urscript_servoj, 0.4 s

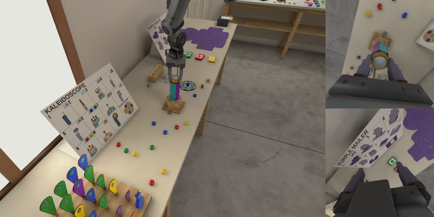R joints 9 10 -20 108 17 -107 38, 479 -204 371, 16 -10 -98, -56 -83 -1, 94. L joints 61 72 -122 108 -33 -24 40, 245 405 202, 0 0 -100, 97 25 0, 46. Torso joints 746. Base. Camera -36 1245 778, 29 -68 -67, -92 -38 -1
servoj([0.1635, 0.1827, -0.3527, 1.8797, 0.2909, -1.8660, 0.6632]) # right
rq_move(0) # right
servoj([1.0726, 1.2542, -2.1302, 1.8785, -0.5787, -0.4116, 0.7008]) # left
rq_move(129) # left
set_torso([0.746])
set_base([0.000, 0.000, 0.0000])

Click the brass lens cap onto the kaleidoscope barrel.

servoj([0.1622, 0.1842, -0.3510, 1.8820, 0.2907, -1.8673, 0.6617]) # right
servoj([1.0425, 1.2248, -2.1329, 1.8455, -0.5456, -0.4090, 0.6970]) # left
rq_move(155) # left
